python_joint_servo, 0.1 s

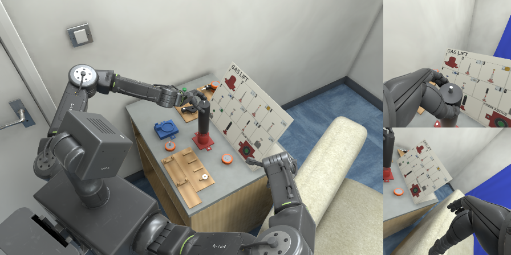R joints -4 133 -1 123 97 -33 46, 466 -326 1046, 0 0 -100, 100 0 0, 81, tips 13 -10 103, 18 89 104, 3 90 105, -11 90 102, -24 88 86. L joints 107 34 -118 97 46 -39 131, 646 62 982, 27 -61 -75, -92 -40 -1, 42, tips 13 -11 105, 20 -66 105, 5 -66 105, -8 -36 47, -18 -35 43. Torso joints 671. Base. Camera -88 -389 1865, 53 37 -77, 56 -83 -1
right.servo_j([-0.074, 2.324, -0.013, 2.151, 1.692, -0.574, 0.804])
right.gripper.move(0.081)
right.move_thumb(0.013, -0.010, 0.103)
right.move_index(0.018, 0.089, 0.104)
right.move_middle(0.003, 0.090, 0.105)
right.move_ring(-0.011, 0.090, 0.102)
right.move_little(-0.024, 0.088, 0.086)
left.servo_j([1.863, 0.585, -2.053, 1.694, 0.811, -0.686, 2.288])
left.gripper.move(0.042)
left.move_thumb(0.013, -0.011, 0.105)
left.move_index(0.020, -0.066, 0.105)
left.move_middle(0.005, -0.066, 0.105)
left.move_ring(-0.008, -0.036, 0.047)
left.move_little(-0.018, -0.035, 0.043)
torso.move(0.671)
base.move(0.000, 0.000, 0.000)

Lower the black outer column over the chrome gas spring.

left.servo_j([1.865, 0.585, -2.051, 1.694, 0.817, -0.688, 2.284])
left.gripper.move(0.040)
left.move_thumb(0.013, -0.009, 0.105)
left.move_index(0.021, -0.066, 0.105)
left.move_middle(0.005, -0.067, 0.105)
left.move_ring(-0.009, -0.035, 0.047)
left.move_little(-0.018, -0.034, 0.044)
